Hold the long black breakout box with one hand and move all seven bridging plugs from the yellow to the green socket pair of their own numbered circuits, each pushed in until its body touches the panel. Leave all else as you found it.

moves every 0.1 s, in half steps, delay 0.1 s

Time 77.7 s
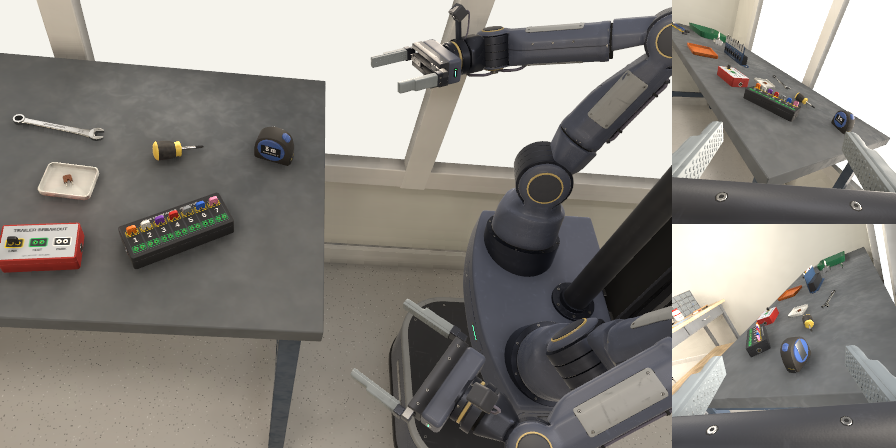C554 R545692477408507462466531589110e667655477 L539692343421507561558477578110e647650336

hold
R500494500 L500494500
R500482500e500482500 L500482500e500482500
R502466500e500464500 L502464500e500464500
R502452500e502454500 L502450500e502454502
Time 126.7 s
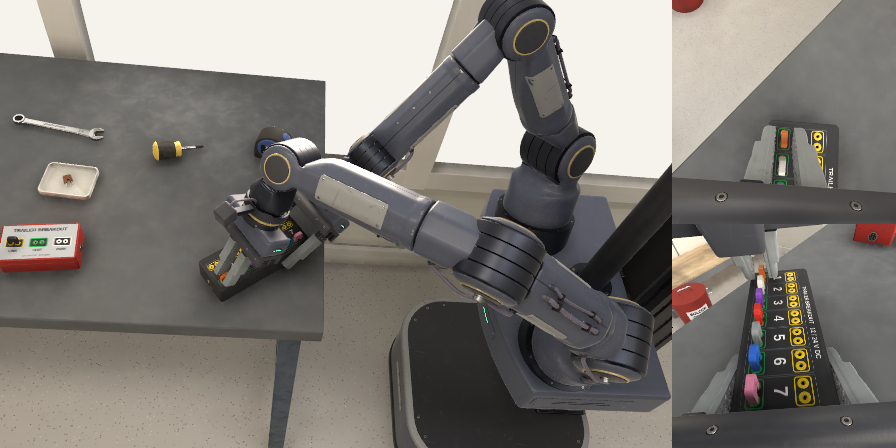C554 R499726397431547445438500578070e587641454 L482717377461586469438500578022e572656355

L522440490500500500531
L532436484
L540440478
R496498502 L548446474
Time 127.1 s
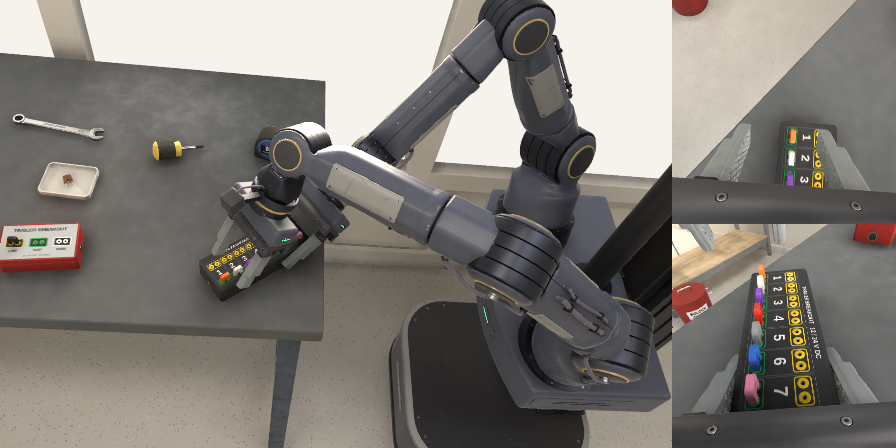C554 R499726397431547445438500578070e587640454 L485707375461586469438500578060e576652353

R488498504500502500500 L552454472
R472498508500504500500 L554460470
R460498512500506500500 L554464470
R454498514500506500500 L544474476
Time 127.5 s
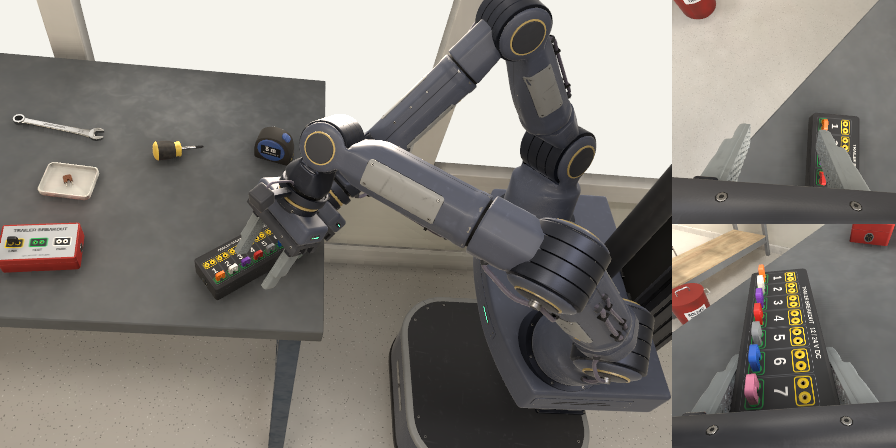C554 R495726398431548446439500579070e585642455 L497696368461586469438500578060e588642344

R452498516500508502500 L530484486
R452498516500508500500 L516494494
R454498514500506500500 L506498498
R454498516500506500500
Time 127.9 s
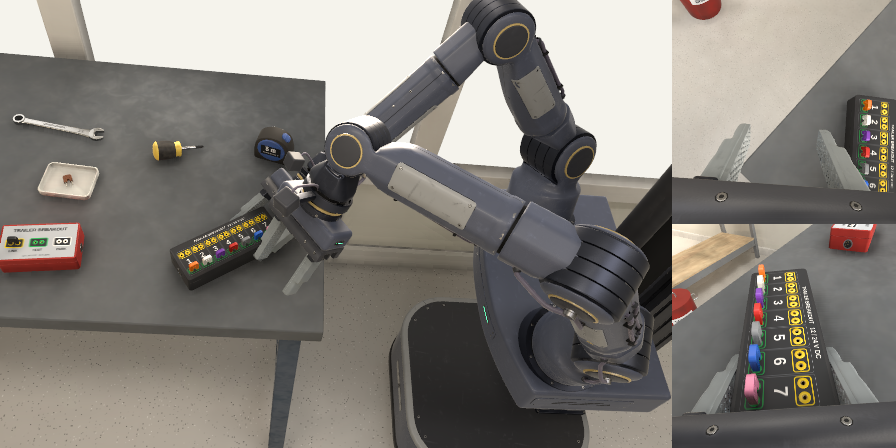C554 R485726401428548450442500582070e580646457 L502693366461586469438500578060e591641342

R454498514500506502500
R454498514500508500500 L502498500
R454498514500506500500
R452498516500506500500
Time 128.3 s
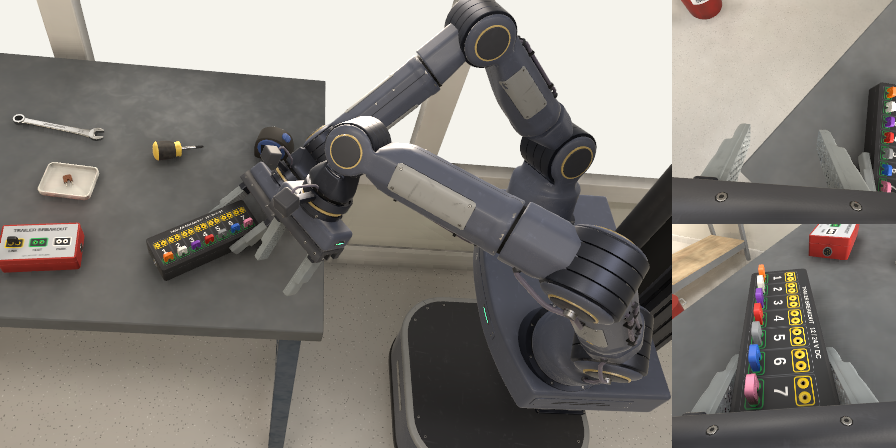C554 R475726404426548453446500584070e574651460 L502693366461587469438500578060e591641342

R456498514500506500500
R468498512500506500500
R480498508
R490498506
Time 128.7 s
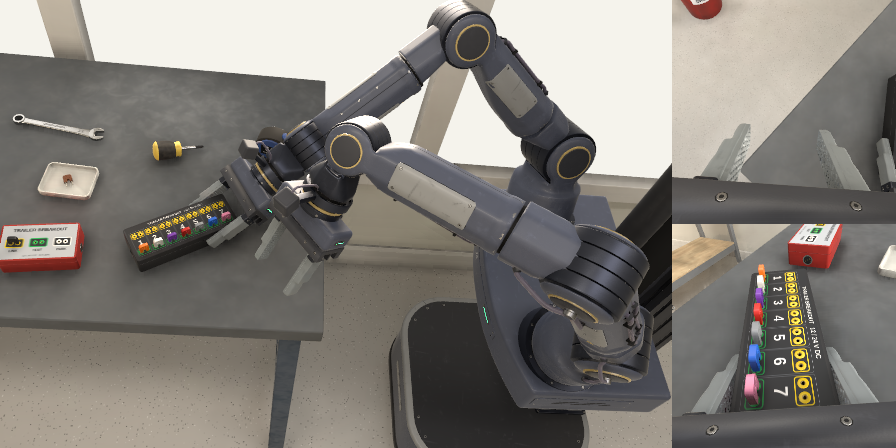C554 R467726406425548455448500586070e570656464 L502693366461587469438500578060e591641342

R498498502500502500500
hold
hold
R504496498500500500525
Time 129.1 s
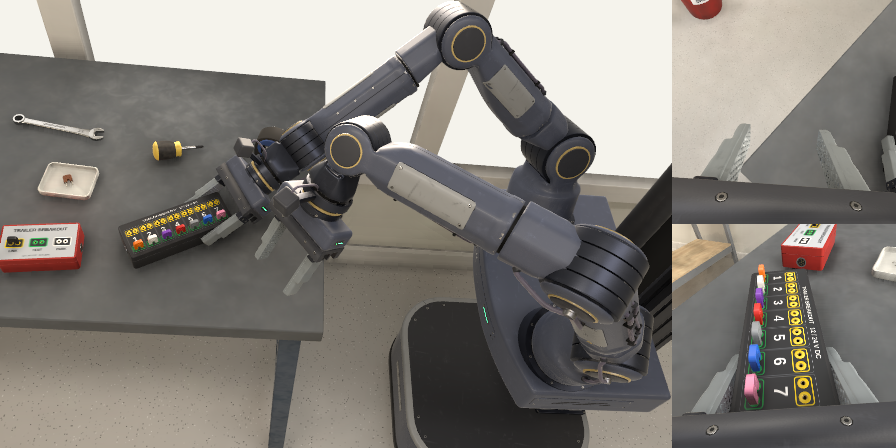C554 R466726407424547456449500586070e570656464 L502693366461587469438500578060e591641342

hold
hold
hold
hold
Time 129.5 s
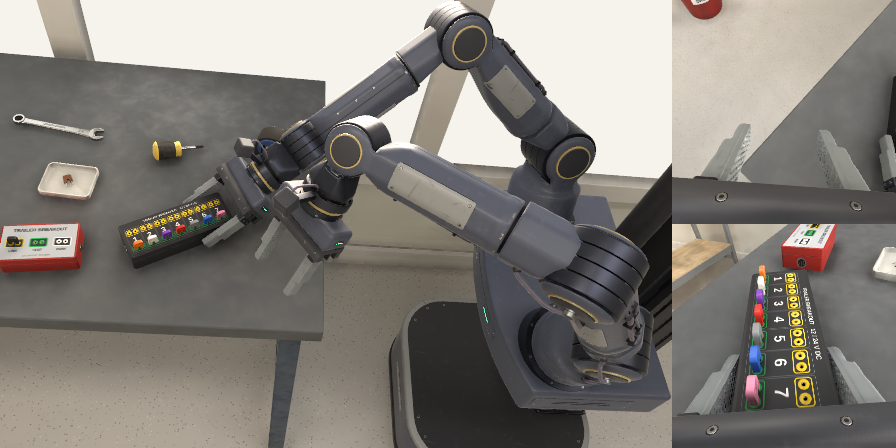C554 R466725407424547456449500586091e570656464 L502693366461587469438500578060e591641342

hold
R502500500500500500515
R508492504
R514480508
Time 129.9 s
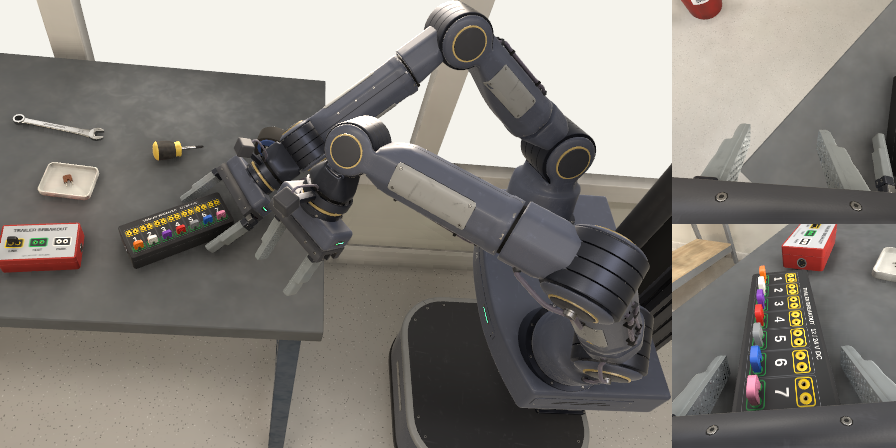C554 R466726407424548456449500586109e570656464 L502693366461587469438500578060e591641342

R526460514
R536446518
R542436522
R542438524
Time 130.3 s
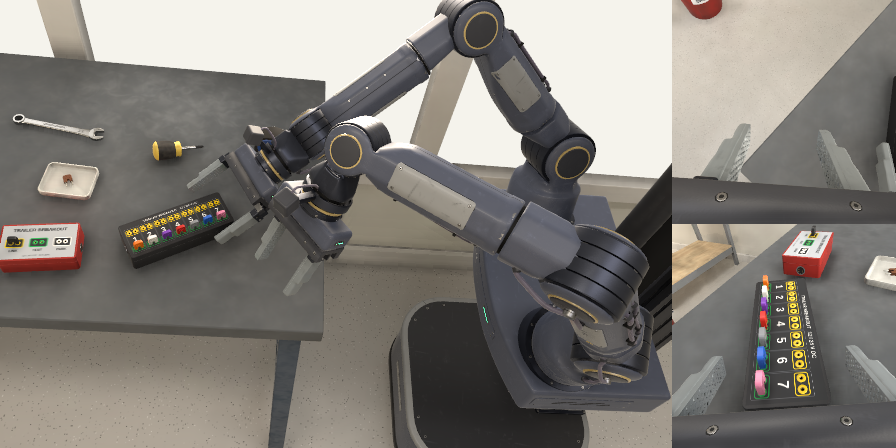C554 R471717410424547456450500586110e577650471 L502693366461587469438500578060e591641342

R542436524
R540440522
R530454516e528488534
R520472510e518492518
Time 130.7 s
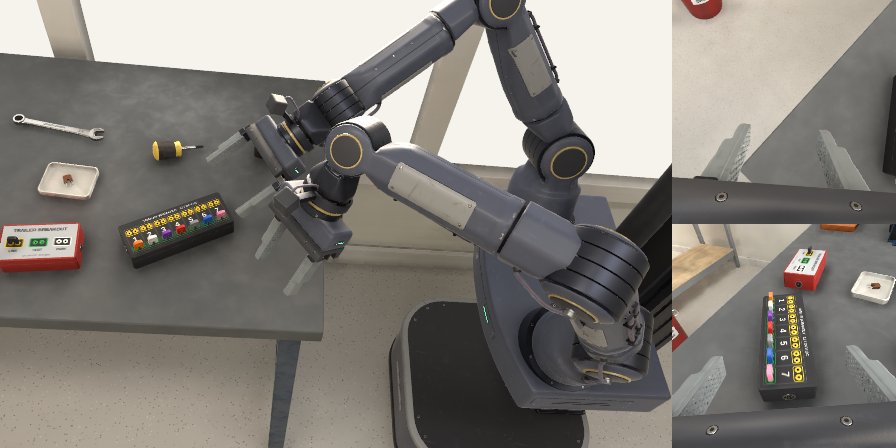C554 R479704415424547456450500586110e585646482 L502693366461587469438500578060e591641342

R510488502e506498508
Re500502504
R502498500
hold
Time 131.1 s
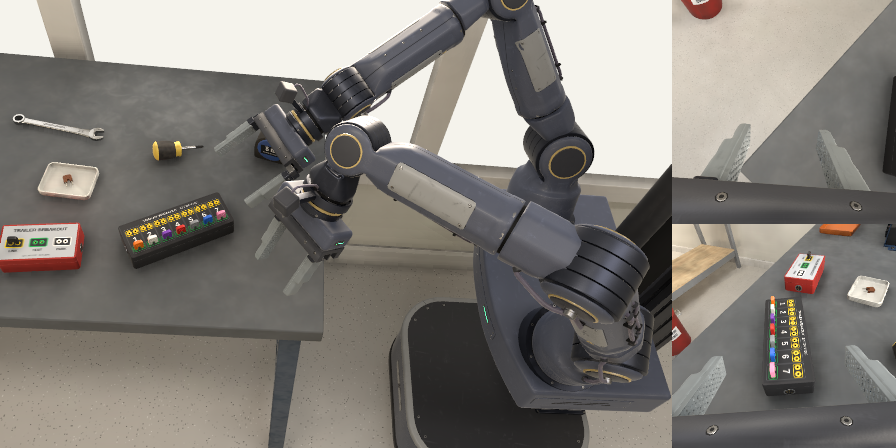C554 R481702416424548456449500586110e587645482 L502693366461587469438500578060e591641342

hold
hold
hold
hold
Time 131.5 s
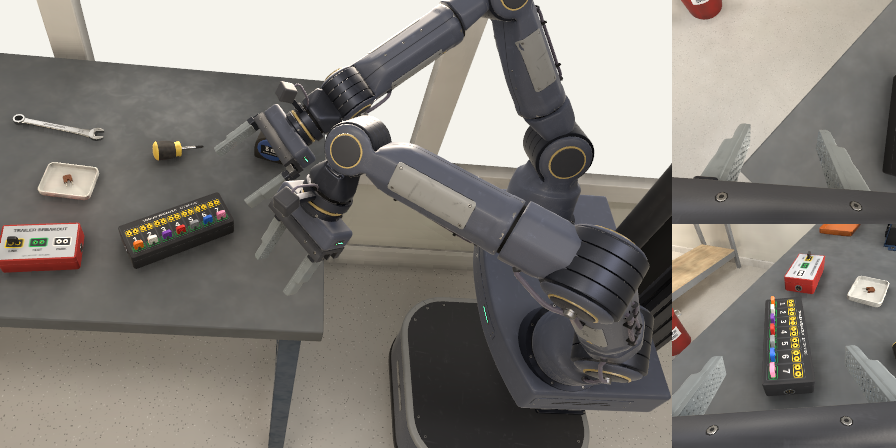C554 R481702416424548456449500586110e587645482 L502693366461587469438500578060e591641342

hold
hold
hold
hold
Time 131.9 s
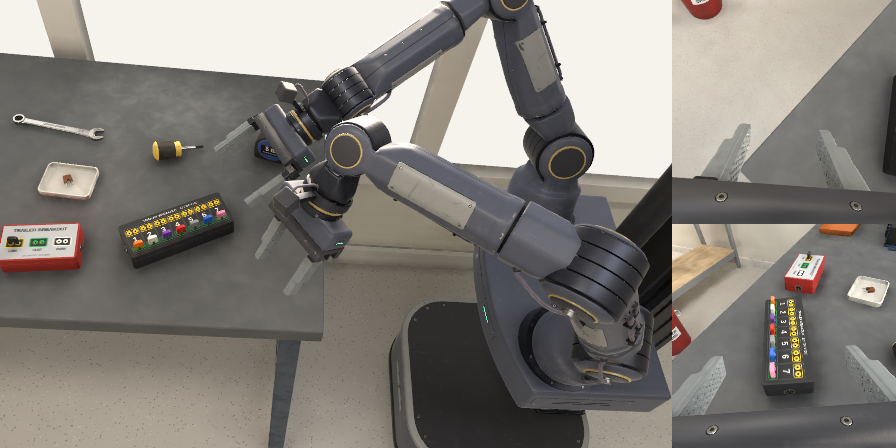C554 R481702416424548456449500586110e587645482 L502693366461587469438500578060e591641342

done
